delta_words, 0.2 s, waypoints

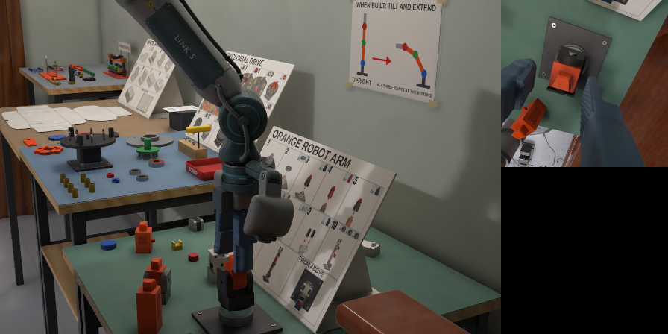R -13 441 975, 0 100 1, 48 1 -88, 55. Base. Camera 567, 0 27 96, 100 0 0

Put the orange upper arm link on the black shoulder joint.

R left 21 up 28 near 17 ccw 9 B500500500
